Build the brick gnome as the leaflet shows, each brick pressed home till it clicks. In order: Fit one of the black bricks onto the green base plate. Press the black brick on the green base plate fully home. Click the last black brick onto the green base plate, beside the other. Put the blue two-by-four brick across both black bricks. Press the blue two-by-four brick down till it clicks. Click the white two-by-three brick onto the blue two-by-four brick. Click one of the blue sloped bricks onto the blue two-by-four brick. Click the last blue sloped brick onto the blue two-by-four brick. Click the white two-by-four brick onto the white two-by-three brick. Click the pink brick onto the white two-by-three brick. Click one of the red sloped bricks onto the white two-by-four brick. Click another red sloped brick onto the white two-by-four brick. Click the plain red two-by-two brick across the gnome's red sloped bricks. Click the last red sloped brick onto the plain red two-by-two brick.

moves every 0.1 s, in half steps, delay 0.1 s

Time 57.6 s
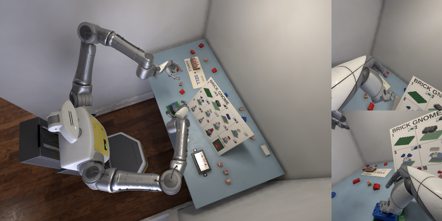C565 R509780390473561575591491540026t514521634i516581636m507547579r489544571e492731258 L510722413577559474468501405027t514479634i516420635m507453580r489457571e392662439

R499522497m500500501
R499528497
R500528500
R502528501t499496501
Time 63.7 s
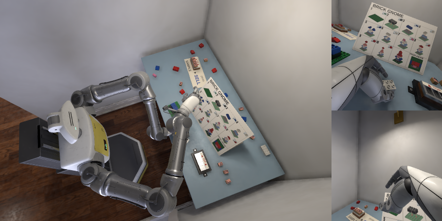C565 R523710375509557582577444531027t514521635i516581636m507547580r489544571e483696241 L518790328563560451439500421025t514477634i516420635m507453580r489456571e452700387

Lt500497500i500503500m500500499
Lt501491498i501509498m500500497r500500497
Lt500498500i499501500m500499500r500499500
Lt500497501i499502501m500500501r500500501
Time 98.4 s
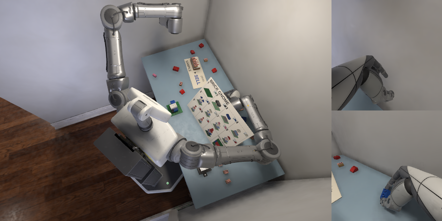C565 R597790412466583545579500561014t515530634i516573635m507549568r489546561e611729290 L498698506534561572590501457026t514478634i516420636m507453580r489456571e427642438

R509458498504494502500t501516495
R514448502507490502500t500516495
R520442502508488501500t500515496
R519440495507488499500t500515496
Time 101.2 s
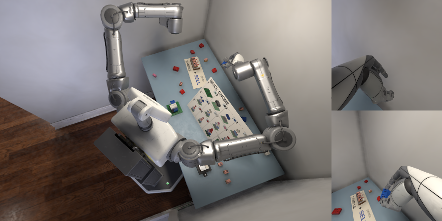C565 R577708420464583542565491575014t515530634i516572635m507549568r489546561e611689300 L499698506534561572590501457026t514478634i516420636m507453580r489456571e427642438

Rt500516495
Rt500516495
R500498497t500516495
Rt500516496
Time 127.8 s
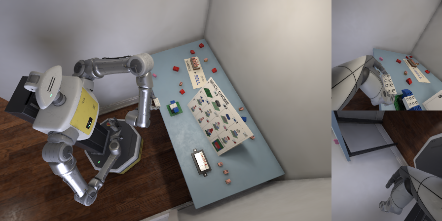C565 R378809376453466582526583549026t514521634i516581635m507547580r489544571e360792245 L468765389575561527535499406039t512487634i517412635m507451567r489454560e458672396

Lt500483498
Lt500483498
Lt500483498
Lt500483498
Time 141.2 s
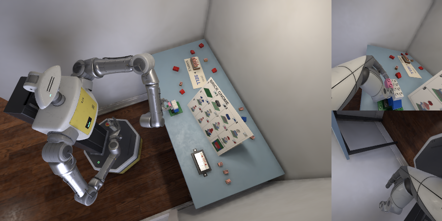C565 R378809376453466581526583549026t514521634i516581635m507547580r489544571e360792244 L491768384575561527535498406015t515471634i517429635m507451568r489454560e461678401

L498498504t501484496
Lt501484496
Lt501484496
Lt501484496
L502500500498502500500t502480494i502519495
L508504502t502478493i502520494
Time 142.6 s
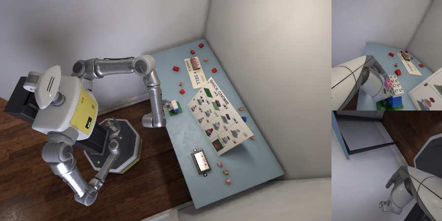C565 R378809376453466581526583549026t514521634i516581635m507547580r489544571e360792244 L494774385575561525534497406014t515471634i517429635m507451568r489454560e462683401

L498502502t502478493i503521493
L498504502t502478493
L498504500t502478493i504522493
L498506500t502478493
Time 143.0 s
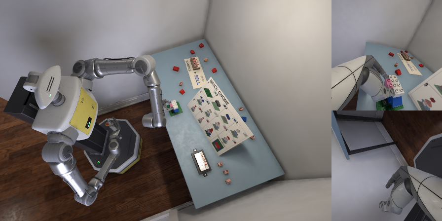C565 R378809376453466581526583549026t514521634i516581635m507547580r489544571e360792244 L494774385575561525534497406014t515471634i516429635m507452568r489454560e462683401

L498508500t502478493
L500510502t502478493
L500510502t502478493
Lt502478493
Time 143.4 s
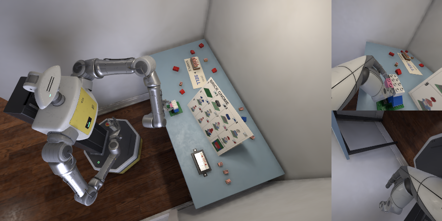C565 R378809376453466581526583549026t514521634i516581635m507547580r489544571e360792244 L494775385575561525534497406014t515470633i518429635m507451568r489454560e462684401

Lt502478493
Lt502478493
Lt502478493
L498504502t501489497i501511497
L498500502t500501500i500501500
Li500499500
hold
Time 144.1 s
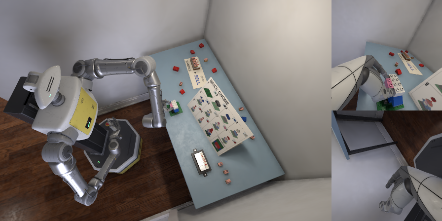C565 R378809376453466581526583549026t514521634i516581635m507547580r489544571e360792244 L494775385575561525534497406017t515473634i518428635m507451568r489454560e462684401

Lt500500499i500499500
L498498502t500501500i500499500
L498486502t499504500i500495500m500500501r500500501
L498464502t499506501i500493500m500501506r500502505
L516450507500504502500i499495500m500502508r500501506
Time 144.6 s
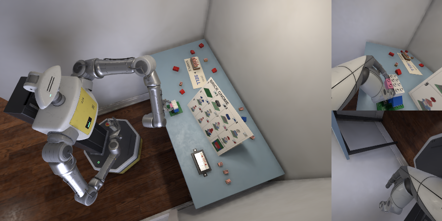C565 R378809376453466581526583549026t514521634i516581635m507547580r489544571e360792244 L494773385575561525534497406023t514476634i518422635m507452570r489455562e462682402

L547448520500508506500t500502500m500501508r500501506
L574464533498512510500t500502500i499498500m500500506r500501506
L588482540498514510500t499504500i499496500
L584494538500514510500m500500502r500501503
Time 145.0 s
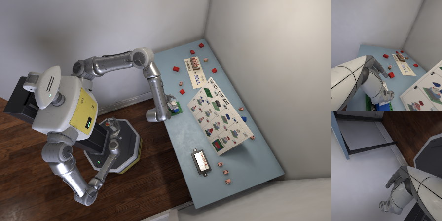C565 R378809376453466581526583549026t514521634i516581635m507547580r489544571e360792244 L507766390573566519527498404028t514480634i516418635m507453579r489456570e460675410

L567498531500510508500m500500501
L541498518500506504500i500499500m500500501
L516498509
hold
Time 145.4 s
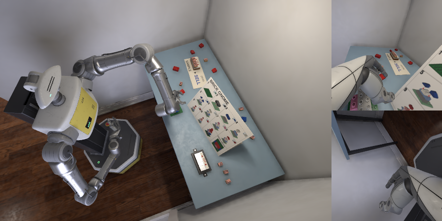C565 R378809376453466581526583549026t514521634i516581635m507547580r489544571e360792244 L517766394571569516522500403032t513482634i516416635m507453580r489457571e460675414

hold
hold
B502503501
B507510504
B514522508
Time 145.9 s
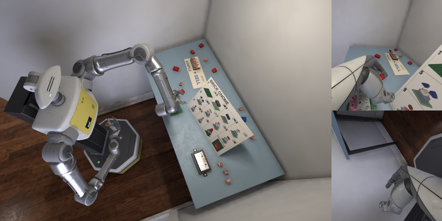C565 R378809377452466581526583550026t514521634i516581635m507547580r489544571e361792246 L517765395571568516522500403032t513483634i516416635m507453580r489457571e461675416

B521533513
B528543516
B532550519
B535555520
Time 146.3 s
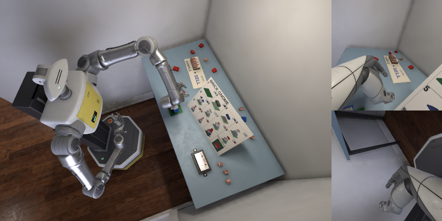C565 R388809392450466580524583550026t514521634i516581635m507547580r489544571e378792262 L526766415570568519526500403032t513483634i516416635m507453580r489457571e471675437

B536556521
B535555521
L498498500 B532550520
B527543517
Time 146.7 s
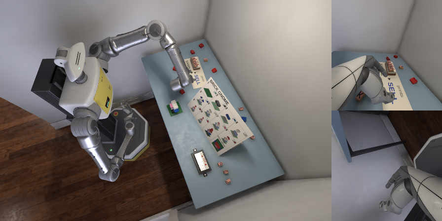C565 R403809416445466576521583552026t514521634i516581635m507547580r489544571e399792285 L539766448569569523532500405032t513483634i516416635m507453580r489457571e482675465

B522534513
B515524509
B508512505
hold
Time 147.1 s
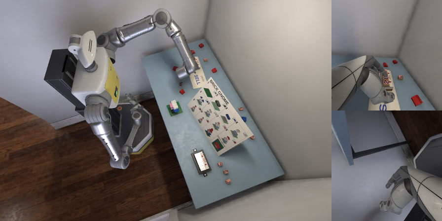C565 R410809430442466574519583552026t514521634i516581635m507547580r489544571e409792297 L545766467568569525535499406032t513483634i516416635m507453580r489457571e486675479

hold
hold
hold
hold
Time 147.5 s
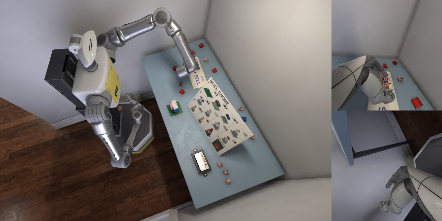C565 R409809429442466574519583553026t514521634i516581635m507547580r489544571e409792297 L545765466568568526535500406032t513483634i516416635m507453580r489457571e486675479

hold
hold
L512506499
L532516499
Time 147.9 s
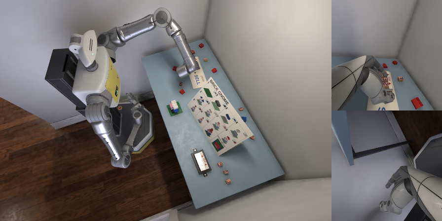C565 R410809430442466574519583552026t514521634i516581635m507547580r489544571e409792297 L545766466568568526535500406032t513483634i516416635m507453580r489457571e487676478

L552528499
L564534498
L573538494
L575540495500500498500
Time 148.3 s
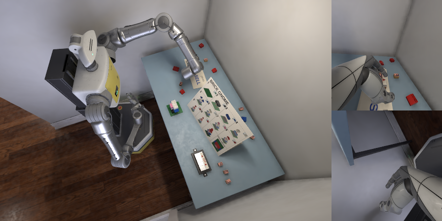C565 R410809430442466574519583552026t514521634i516581635m507547580r489544571e409792297 L556772466568569526536500407032t513483634i516416635m507453580r489457571e490686474

L572540498500500498500
L566538504
L552532507
L533524509
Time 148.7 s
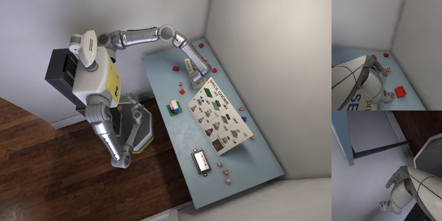C565 R410809430442466574519583552026t514521634i516581635m507547580r489544571e409792297 L571780466568569527536500407032t513483634i516416635m507453580r489457571e492699467

L517512508
hold
hold
hold
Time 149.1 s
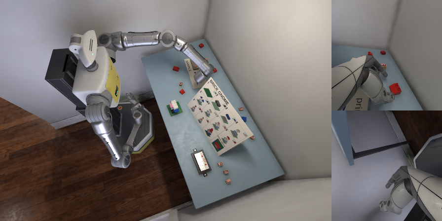C565 R410809430442466574519583552026t514521634i516581635m507547580r489544571e409792297 L575783467568568526536500407032t513483634i516416635m507453580r489457571e492701467

L515514507t500496500i500504500
L535528515
L539534517t501491499i501509499m500500498r500499498
L533526515t500499500i500502500m500500501r500500501
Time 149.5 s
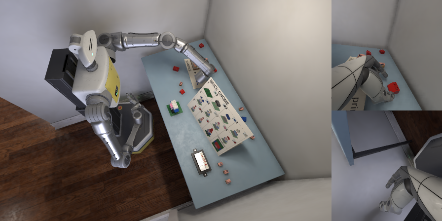C565 R410809430442466574519583552026t514521634i516581635m507547580r489544571e409792297 L579787468568568526536500407027t514479634i516420635m507453580r489457571e492709464

L521518510t501497500i500503500m500500501r500500501
L513512507t500498500i500503500m500500501r500500501
Lt500501500i500501500
Lt500499500i500502500
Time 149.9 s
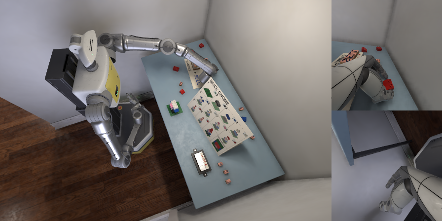C565 R410809430442466574519583552026t514521634i516581635m507547580r489544571e409792297 L584791470568568526536500407020t514475634i517424635m507453580r489456571e492715461

L498498502i500499500
Lt500499500i500501500
Lt501497500i500504500
Lt501496500
Li500504500
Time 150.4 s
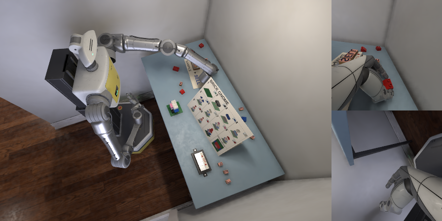C565 R410809430442466574519583552026t514521634i516581635m507547580r489544571e409792297 L584791470568568526536500407018t515474634i517426635m507453580r489456571e492715461

Lt500499500i499500500
Lt500495499i500506499m500500499
Lt501489498i502512497m500500497r500500497
Lt501484496i502517495m500500496
Lt501484496r500500497
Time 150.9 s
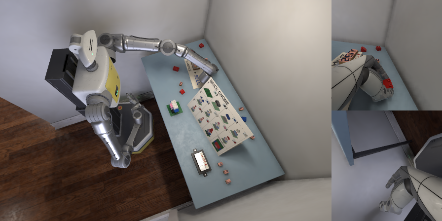C565 R410809430442466574519583552026t514521634i516581635m507547580r489544571e409792297 L584791470568568526536500407015t515472634i517428635m507453578r489456569e492715461

Lt501483495i502516495m500500497r500500497
Lt501483496m500500497r500500497
Lt501483496m500500497r500500497
Lt501484496m500500497r500499497
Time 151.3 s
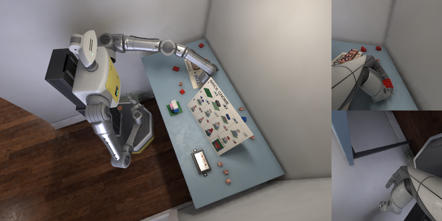C565 R410809430442466574519583552026t514521634i516581635m507547580r489544571e409792297 L584791470568568526536500407014t515471634i517429635m507453574r489456566e492715461

L498494502t501483495m500500497r500499497
L498474502t501483495m500500497r500499497
L498448502500504500500t501483495m500500497
L501420508500516500500t501484495m500499498r500499498
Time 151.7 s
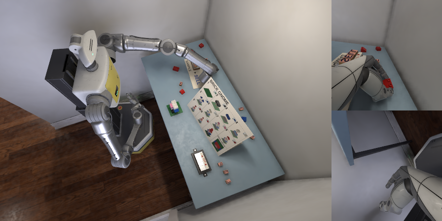C565 R410809430442466574519583552026t514521634i516581635m507547580r489544571e409792297 L584788470568568526536500407014t515471634i517429635m507453570r489455562e492710463

L501404510500526500500t500484496m500499498
L477414488500534500500t500484496m500499499r500499499
L445438459498538500500t500484496m500499499
L423464437498540500500t500483496r500499500
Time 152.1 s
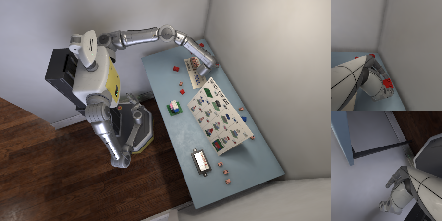C565 R410809430442466574519583552026t514521634i516581635m507547580r489544571e409792297 L582771468572568512516500401015t515471634i517429635m507452568r489454560e490688475

L416480430500540502500t500483496
L416490428500540502500t500483496
L416492426500540502500t500483495
L416494426498540500500t500483495e484452495
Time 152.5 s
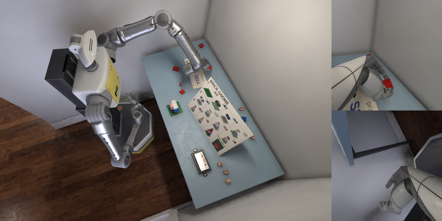C565 R410809430442466574519583552026t514521634i516581635m507547580r489544571e409792297 L566767454573568491488500401015t515471634i517429635m507451568r489453560e486674478

L416494426498542500500t500483495
L416496426500540502500t500484495
L416496426500540502500t500484495
L416498426500540500500t500483496
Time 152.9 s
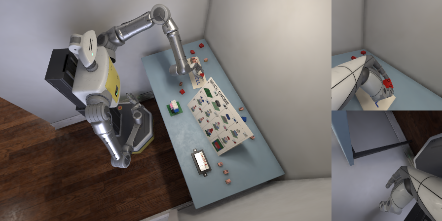C565 R410809430442466574519583553026t514521634i516581635m507547580r489544571e409792297 L548766438567568471460499408015t515471634i517429635m507451568r489453560e483667476

L416496426500542500500t500483496
L416496424500542500500t500483496e496484478
L416496426500540500500t500483495e496484474
L416494426500540500500t500483495e496488472
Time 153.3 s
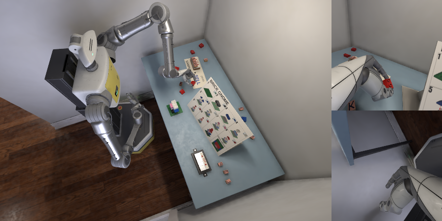C565 R410809430442466574519583552026t514521634i516581635m507547580r489544571e409792297 L531766421556568453435500424015t515471634i517429635m507451568r489453560e482663472

L414494426500540500500t500483495e496488472
L414492428500542500500t500484496
L414490430500542500500t500484496
L413488436500540500500t500483495e494490473
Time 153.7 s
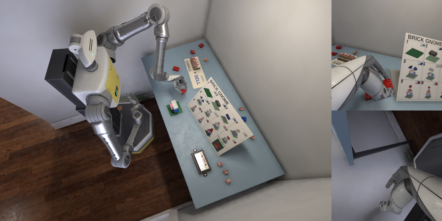C565 R410809430442466574519583552026t514521634i516581635m507547580r489544571e409792297 L513765406540569439417500445015t515471634i517429635m507451568r489453560e481661465

L420488447500534500500t500483495e494490473
L447504459500526500500t500483495e502504478
L478520472498516500500t500483496e511522485
L497522484498508500500t500483496
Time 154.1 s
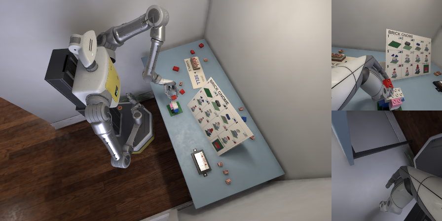C565 R410809430442466574519583553026t514521634i516581635m507547580r489544571e409792297 L499764395526569433407501464015t515471634i517429635m507451568r489453560e482661460

Lt500483496
Lt500483495
L498498502t500483495
Lt500483495
